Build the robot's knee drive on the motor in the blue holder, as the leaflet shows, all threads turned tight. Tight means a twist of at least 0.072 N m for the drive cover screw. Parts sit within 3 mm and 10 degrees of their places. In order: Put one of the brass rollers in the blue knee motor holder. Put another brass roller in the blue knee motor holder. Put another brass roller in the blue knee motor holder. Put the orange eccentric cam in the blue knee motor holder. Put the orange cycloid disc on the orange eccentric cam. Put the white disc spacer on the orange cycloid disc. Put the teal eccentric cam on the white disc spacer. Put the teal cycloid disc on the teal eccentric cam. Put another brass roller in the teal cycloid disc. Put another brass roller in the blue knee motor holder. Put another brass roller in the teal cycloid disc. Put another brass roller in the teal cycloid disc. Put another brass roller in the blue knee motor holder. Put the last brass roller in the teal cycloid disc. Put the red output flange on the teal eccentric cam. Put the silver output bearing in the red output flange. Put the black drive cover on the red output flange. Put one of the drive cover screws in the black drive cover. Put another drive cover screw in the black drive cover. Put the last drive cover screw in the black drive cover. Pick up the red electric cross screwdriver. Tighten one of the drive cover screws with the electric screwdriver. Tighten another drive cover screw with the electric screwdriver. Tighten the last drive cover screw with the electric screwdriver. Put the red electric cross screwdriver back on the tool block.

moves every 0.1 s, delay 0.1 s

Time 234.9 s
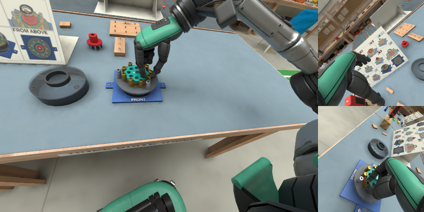C553 R500553318498600492401497485004t515532624i516558626m507544567r490542560l479541554e600528300 L401492289498598517508518402096t515512623i521394624m504394625r487393622l472396602e382509201 E474535

Rt500497500i499506500m500500502r500499503
Rt500499500m500501503r500498503l500500502
Ri500501500m500501503r500498503
Rm500500502r500500502l500500502
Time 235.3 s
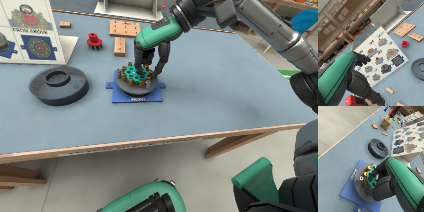C553 R500553318498600492401497485009t515530625i515564626m507545570r491540563l479541556e600528300 L401492289498598517508518402096t515512623i521394624m504394625r487393622l472396602e382509201 E474535

Rt500501500m500500502r500500502
Rm500500502
Ri500499499r500500502l500499501
Rm500500502
R500498500
R500490500m500499501l500499501
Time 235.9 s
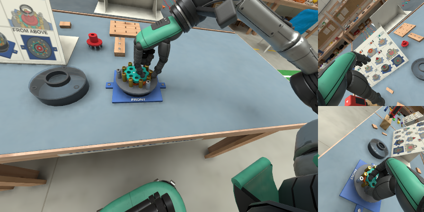C553 R500552318498600492401497485008t515531625i516563625m507545573r491540566l478540558e600528300 L401492289498598517508518402096t515512623i521394624m504394625r487393622l472396602e382509201 E474535

R500482500
R500479499m499499501e496492503
R500481499e496493503
R500488500e497495502
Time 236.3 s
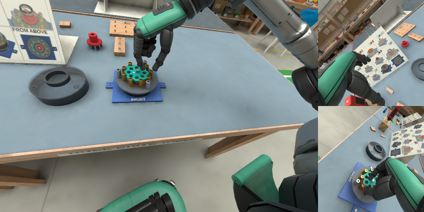C553 R500544317498600493401497485007t515531625i516563625m506544574r491540566l478539559e598525301 L401492289498598517508517402096t515512623i521394624m504394625r487393622l472396602e382509201 E474535

hold
hold
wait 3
Rt500496501i500507502m500500504
Rt500483502i501519503m499504521
